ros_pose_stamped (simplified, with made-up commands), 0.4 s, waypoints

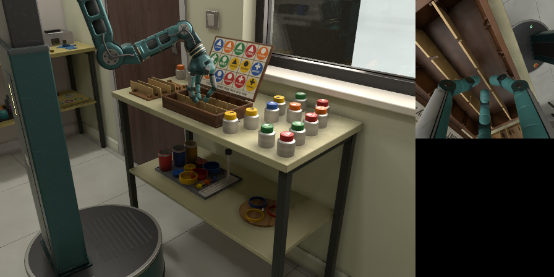R 416 -156 47, -8 -1 -100, -62 78 4, 23, tips 0 -20 153, 17 10 153, -17 10 153. Base. Camera -319 -1275 498, 51 75 -42, 82 -57 -1
pose: {position: {x: 0.4155, y: -0.1561, z: 0.0472}, orientation: {x: 0.330, y: -0.943, z: -0.008, w: 0.039}}
gripper: {position: 0.0229}
thumb: {thumb_x: 0.0000, thumb_y: -0.0199, thumb_z: 0.1527}
index: {index_x: 0.0167, index_y: 0.0096, index_z: 0.1527}
middle: {middle_x: -0.0174, middle_y: 0.0100, middle_z: 0.1527}
base: {forward: 0.0000, left: 0.0000, turn_left: 0.000}

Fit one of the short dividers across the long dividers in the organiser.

pose: {position: {x: 0.4136, y: -0.0896, z: 0.0701}, orientation: {x: 0.433, y: -0.901, z: -0.002, w: 0.031}}
gripper: {position: 0.0208}
thumb: {thumb_x: 0.0000, thumb_y: -0.0189, thumb_z: 0.1526}
index: {index_x: 0.0157, index_y: 0.0097, index_z: 0.1524}
middle: {middle_x: -0.0164, middle_y: 0.0097, middle_z: 0.1528}
